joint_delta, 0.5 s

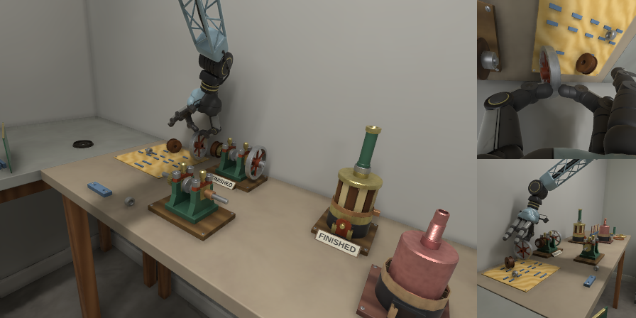R joints 18 54 25 79 -3 41 -92, 906 41 969, 18 30 -94, -2 95 30, 8, tips 0 -18 158, 30 102 173, 0 13 159, -30 104 173. Torso joints 566. Base. Camera 68 -464 1253, 87 35 -36, 40 -91 9

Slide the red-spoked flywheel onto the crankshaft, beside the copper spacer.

R526463510558504483492492t500519488i500493503m500471480r500504497 B500500500
